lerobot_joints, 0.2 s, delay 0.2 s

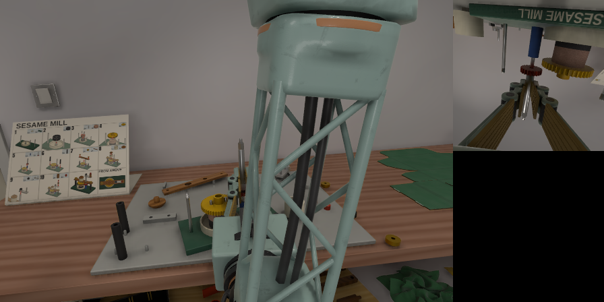R joints 88 66 122 96 101 -8, 384 -621 143, 98 -9 18, 9 100 0, 12. Torso joints 160. Base. Camera -128 -547 372, 95 -7 -30, -10 -99 -6
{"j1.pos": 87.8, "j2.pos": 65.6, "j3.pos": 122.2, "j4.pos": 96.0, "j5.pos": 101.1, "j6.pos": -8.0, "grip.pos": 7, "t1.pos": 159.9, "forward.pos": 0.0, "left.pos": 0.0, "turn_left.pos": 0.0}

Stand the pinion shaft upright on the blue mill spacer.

{"j1.pos": 87.8, "j2.pos": 66.0, "j3.pos": 122.1, "j4.pos": 96.0, "j5.pos": 101.0, "j6.pos": -8.1, "grip.pos": 5, "t1.pos": 160.0, "forward.pos": 0.0, "left.pos": -0.2, "turn_left.pos": 0.0}
